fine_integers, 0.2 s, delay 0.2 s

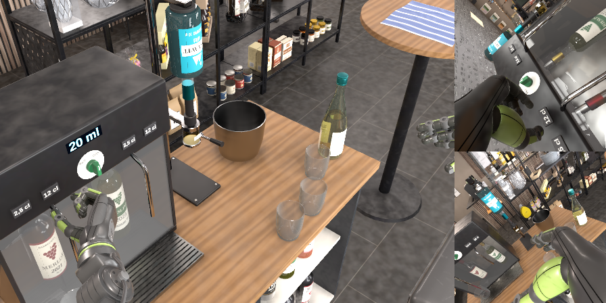R 362 -75 1407, -3 91 -41, 99 -2 -11, 96, tips 15 -12 123, 21 106 124, 4 106 125, -13 107 122, -28 104 102. L 368 578 1307, 60 80 0, -80 60 1, 18, tips 15 -23 125, 15 -70 125, 6 -43 74, -10 -41 66, -21 -39 60. Camera -252 331 1944, 76 -5 -65, -7 -100 0
36229,-7526,140726,-15581,-14244,-8921,9600,1492,-1201,12307,2112,10563,12425,393,10631,12533,-1256,10666,12163,-2816,10434,10224,36849,57756,130654,-7203,14546,7351,1845,1488,-2335,12462,1513,-7039,12523,638,-4320,7417,-1015,-4050,6625,-2111,-3883,5977

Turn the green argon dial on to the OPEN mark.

36333,-7452,140710,-15578,-14243,-8920,9600,1492,-1200,12307,2112,10562,12425,393,10631,12533,-1256,10666,12164,-2816,10434,10224,42726,51309,130566,-6118,14891,6350,1859,1483,-2346,12462,1499,-7037,12523,633,-4330,7437,-1022,-4076,6552,-2156,-3872,5993
